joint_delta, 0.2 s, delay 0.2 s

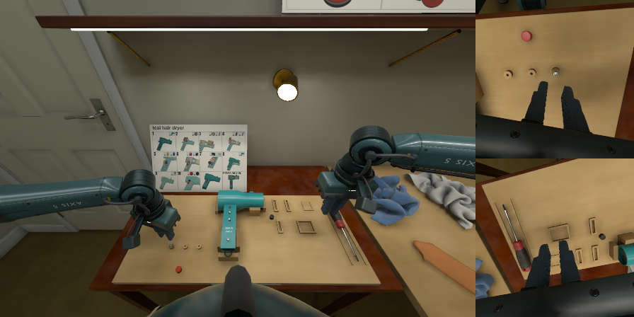R joints 111 62 -115 124 -85 79 -120, 372 -250 914, 1 0 -100, 0 100 0, 14. L joints 80 58 -99 125 -105 79 52, 352 215 817, 0 0 -100, 29 96 0, 21. Torso joints 347. Base. Head 0 38. Camera 116 0 1288, 79 0 -61, 0 -100 0

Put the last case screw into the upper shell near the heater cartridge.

L463489484477459470518500
